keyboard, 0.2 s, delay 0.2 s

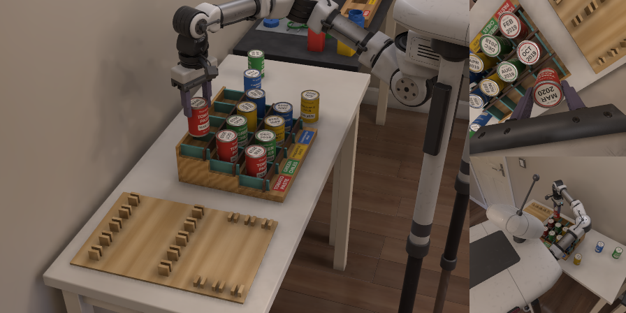R -120 852 1437, 0 100 0, -72 0 -70, 53. Base. Camera 1056, -2 57 82, 100 3 0

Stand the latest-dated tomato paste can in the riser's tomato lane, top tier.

> x10
